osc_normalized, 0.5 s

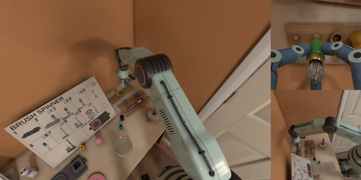R 647 94 80, 1 -1 -100, -1 100 -1, 22, tips 0 -18 146, 16 9 146, -17 10 146. Base. Camera 46 189 728, 62 -18 -77, -28 -96 0

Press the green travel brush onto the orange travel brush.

[-0.405, -0.191, 0.420, 0.006, -0.115, 0.000, 0.90, 0.000, 0.017, -0.007, -0.019, -0.015, -0.016, 0.016, -0.014, -0.015, 0.000, 0.000, 0.000]
